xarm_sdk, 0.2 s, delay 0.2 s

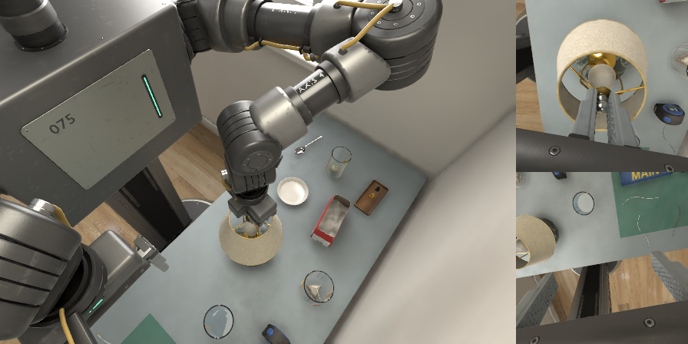R 348 -168 439, 0 0 -100, 0 -100 0, 110. L 347 90 238, 0 0 -100, 98 -19 0, 13. Base. Camera 506 -93 840, -31 40 -86, 78 63 1
right.set_servo_cartesian([348.3, -167.5, 438.9, -179.9, -0.1, 0.0])
right.set_gripper_position(850)
left.set_servo_cartesian([346.9, 90.1, 237.9, -179.8, -0.2, 78.8])
left.set_gripper_position(103)
base.move(0.0, 0.0, 0.0)

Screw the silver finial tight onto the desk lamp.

right.set_servo_cartesian([348.7, -167.9, 438.8, -179.9, -0.1, 0.0])
left.set_servo_cartesian([348.2, 89.6, 237.7, -180.0, 0.2, 20.8])
left.set_gripper_position(75)
